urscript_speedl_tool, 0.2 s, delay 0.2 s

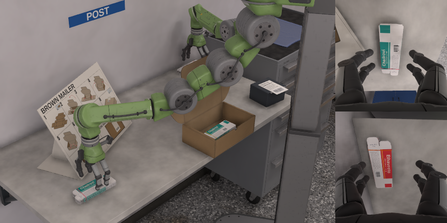R 144 1108 2361, 0 100 0, 75 0 -66, 112, tips 19 -64 147, 18 63 147, -18 64 147, -18 -64 147. L -256 1105 1403, -1 100 0, 68 1 -73, 79, tips 19 48 146, 18 -48 146, -18 -47 146, -18 47 147. Base. Camera 1161, 0 51 86, 100 0 0

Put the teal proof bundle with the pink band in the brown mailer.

speedl(in_tool([-0.002, -0.001, 0.000, 0.00, 0.00, 0.00]), a=5) # right
rq_move(29) # right
set_thumb([0.000, 0.000, 0.000]) # right
set_index([0.000, 0.000, 0.000]) # right
set_middle([0.000, 0.000, 0.000]) # right
set_ring([0.000, 0.000, 0.000]) # right
speedl(in_tool([-0.009, -0.005, 0.005, 0.00, 0.00, 0.00]), a=5) # left
rq_move(94) # left
set_thumb([0.000, 0.000, 0.000]) # left
set_index([0.000, 0.000, 0.000]) # left
set_middle([0.000, 0.000, 0.000]) # left
set_ring([0.000, 0.000, 0.000]) # left
set_base([0.000, 0.000, 0.00])
